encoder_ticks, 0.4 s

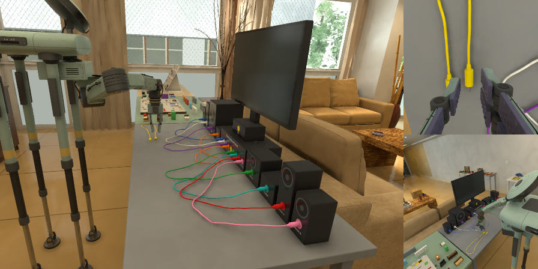R joints 70 108 -85 137 104 -83 158, 549 -9 63, 0 -7 -100, 100 -2 0, 26. Torso joints 589. Base. Camera 484 -1380 487, 23 92 -32, 97 -23 4
2839,3279,1077,3610,3233,1099,3850,26,589,0,0,2048

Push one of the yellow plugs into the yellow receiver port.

2834,3274,1068,3614,3227,1104,3858,26,589,0,0,2048
